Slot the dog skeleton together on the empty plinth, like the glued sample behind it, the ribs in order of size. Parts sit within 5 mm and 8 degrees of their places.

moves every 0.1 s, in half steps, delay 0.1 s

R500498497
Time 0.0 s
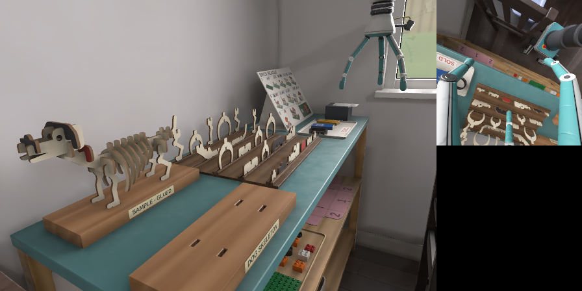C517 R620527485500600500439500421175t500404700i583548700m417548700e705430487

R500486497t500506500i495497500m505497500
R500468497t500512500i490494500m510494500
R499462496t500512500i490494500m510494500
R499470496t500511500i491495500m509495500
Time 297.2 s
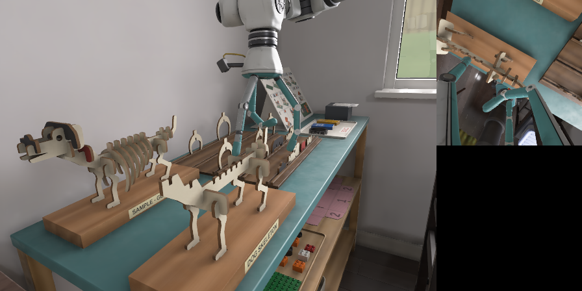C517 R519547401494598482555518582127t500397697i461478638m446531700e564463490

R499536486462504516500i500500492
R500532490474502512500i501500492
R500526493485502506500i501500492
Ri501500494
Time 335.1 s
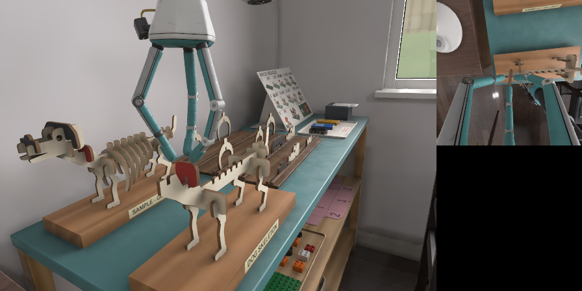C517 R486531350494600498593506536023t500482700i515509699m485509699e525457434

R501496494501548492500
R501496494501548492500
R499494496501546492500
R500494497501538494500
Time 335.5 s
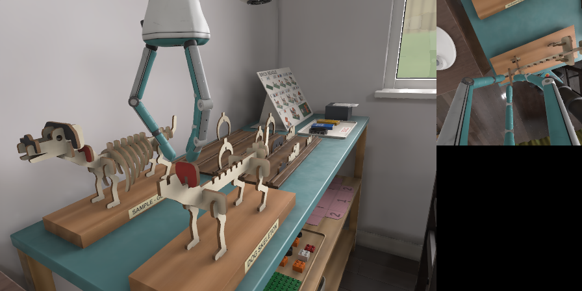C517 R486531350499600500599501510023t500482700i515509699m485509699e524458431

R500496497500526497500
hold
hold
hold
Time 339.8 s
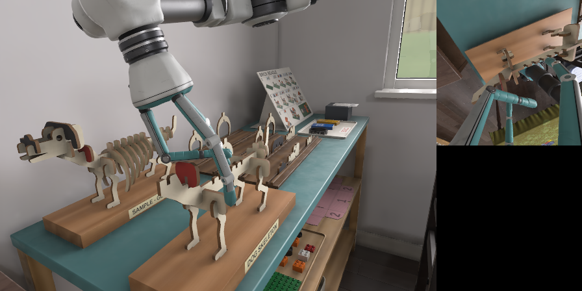C517 R492547350530595499595471514130t500554654i585549699m446531700e524471422

R504506499
R503504498
R503506498503500500500
R502508499506500501500t500499501
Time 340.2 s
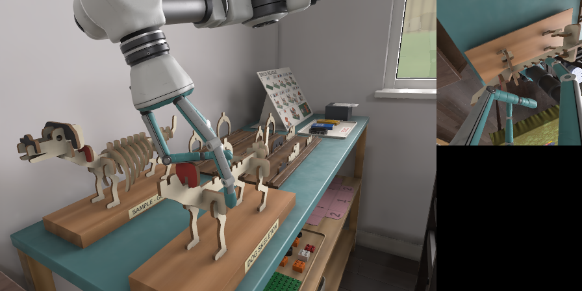C517 R492548351529596500595471514130t500554654i585549699m446531700e524471422

R502512499510502500500t500498502
R500512500511502502500t500497503
R501514502514504502500t500496504i500499500
R501516502514504502500t500495505
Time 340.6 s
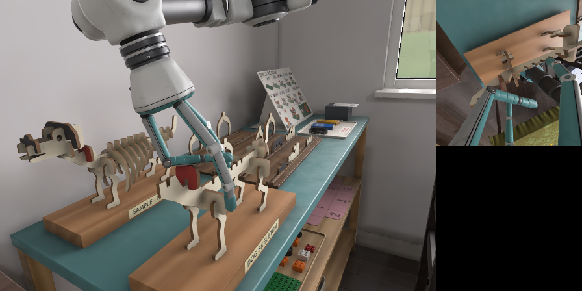C517 R492549351529596503595471512130t500554653i585549699m446531700e524471420

R501518502514504502500t500495506i500498500
R501520502513504500500
R501518502511502502500i499498501
R501516502511502502500t500499502i498498502
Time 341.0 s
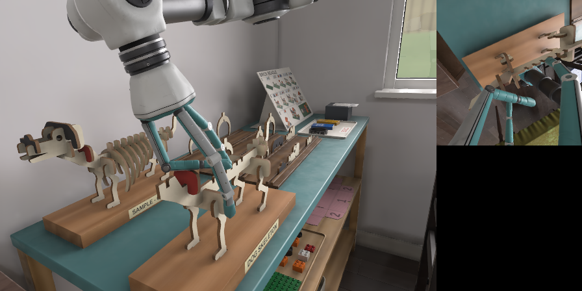C517 R492551351528596510595472508129t500551656i585549698m446531700e524470416

R501518502511502502500t500501501
R500520503510502500500t500502499i497499502
R501516502507502500500t500502499
Rt500500499i496498501
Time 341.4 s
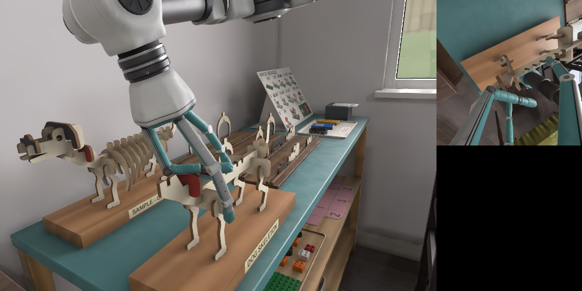C517 R491552352527595516596472506131t500554654i585550699m446531700e524470412

R503500500497500500500t500498500i496496500
R503496498t500495502i498496500
R502494499t500494504i497496500
R502492499501500502500t500494506i498497501
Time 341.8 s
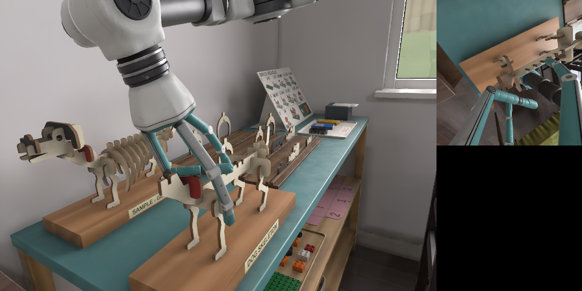C517 R492553352527595516596471505130t500554652i584549698m446531700e524470412

R502482499t500497506
R502472499t500500504i501501502
R502454499t500504499i502502501
R502442499t500504496i501502500
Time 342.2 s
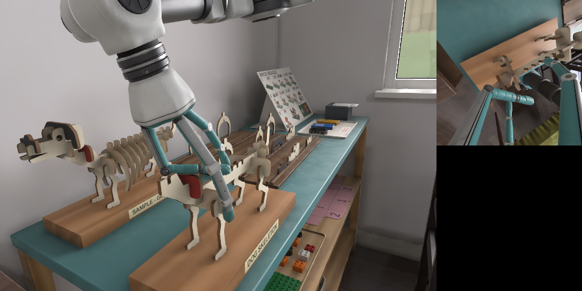C517 R491551352527595517596472505125t500549659i583547700m446531700e523469412

R502434499i500501499
R503436498t500501498
R503454498t500500499
R503472498t500500499
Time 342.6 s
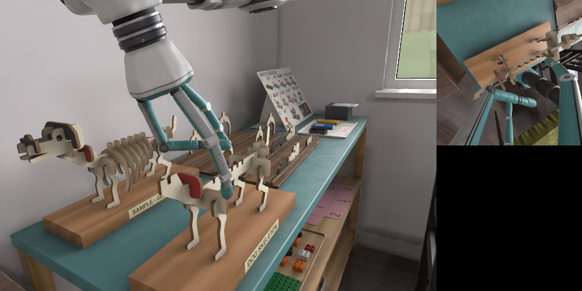C517 R491542353527595517596472505129t500553655i584549699m446531700e523464414

hold
hold
hold
hold
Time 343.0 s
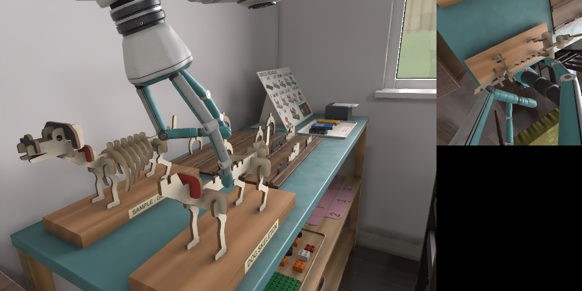C517 R491538353527595517596472505129t500553654i585549699m446531700e523463414

R502486499t500440542i494497500m505498500
R504476505t500429546i489494501m509495500
R515470536500504503500t500443530i489494500m510494500
R531476574498510504500i490494500m510494500
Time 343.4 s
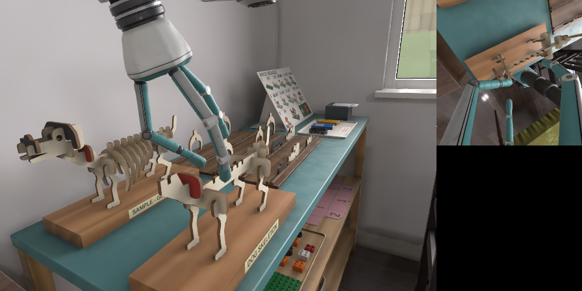C517 R491536353527595517596472505088t500491698i576544700m452528700e522462414

R543490610498516507500i491494500m510494500
R552504631499518508500i490494500m510494500
R555516639499520508500i490494500m511494500
R555522639497520510500i490495500m511494500
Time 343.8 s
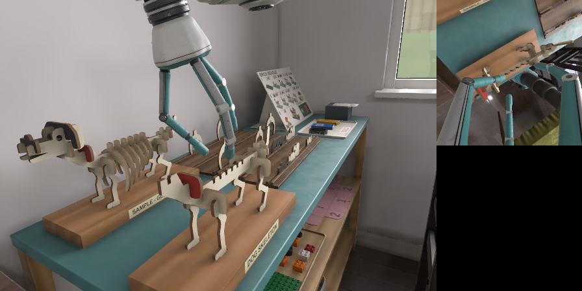C517 R497535370524596514597476498074t500482700i563536700m465520700e525461433

R555524639497522510500i490494500m511494500
R557526638497522510500i490494500m511494500
R557526638499522508500i490494500m511494500
R555526639500522510500i490494500m505497500
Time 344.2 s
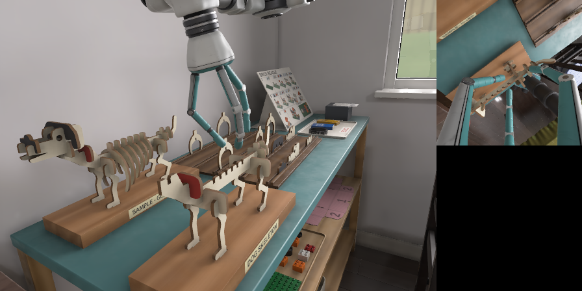C517 R505540392520598509597482487053t500482700i550528700m479512700e535463459

R555526639498520511500i490494500m504498500
R555526639498520511500i490494500m502499500
R555526639497520510500i489494500
R555526639497522510500i489494500
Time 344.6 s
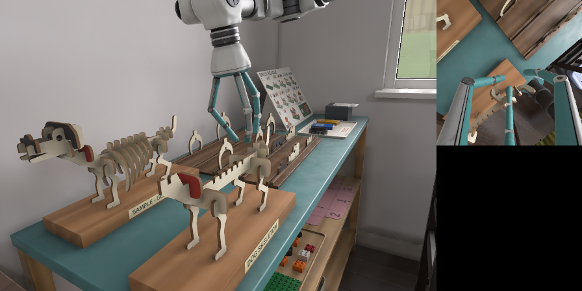C517 R512544415514599506596487476039t500482700i537521700m484509700e551463480

R555526639497522510500i489494500
R555526639498522511500i489494500e642484581
R555526639498520511500i489494500
R557526638500520510500t500503499i497499499m503498499
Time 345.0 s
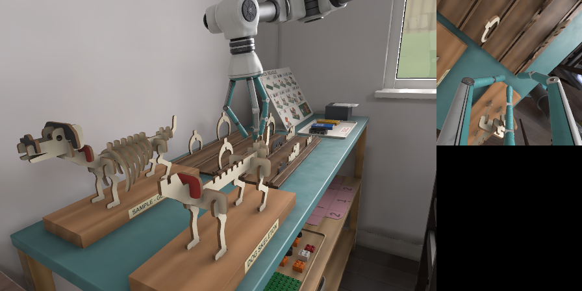C517 R520549437509600503593492465028t500482700i523513700m485509700e573463496

R557526638498522511500t500510497i491495497m512493496
R557526638498522511500t500499500i496498500m499500500
R553528633498520511500i497498501
R547530622499518508500t500494502m493504502
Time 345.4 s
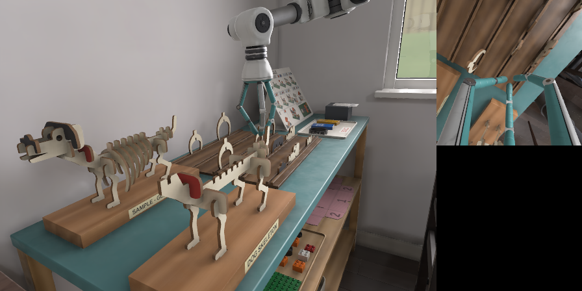C517 R528554460503600500589497454017t500486698i515509699m489506698e595460505

R537534595
R527534565
R515526536501502502500
hold
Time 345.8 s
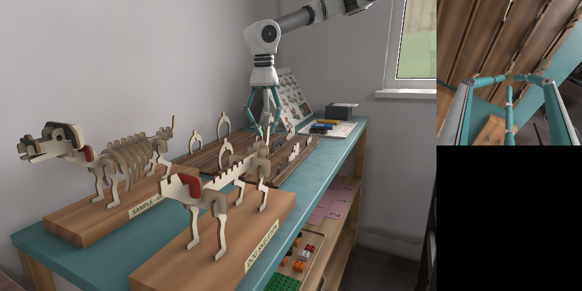C517 R533559475501600499586499448022t500482700i515509699m485509699e609457507

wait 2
R503498498
hold
R503498498
R503504498
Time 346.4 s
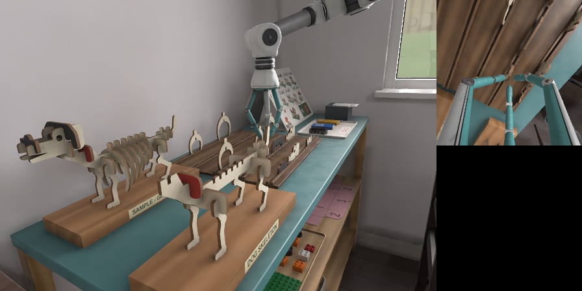C517 R533561476500600500586500448023t500482700i515509699m485509699e611457507

R504510499
R503520498
R503524498
R503522498
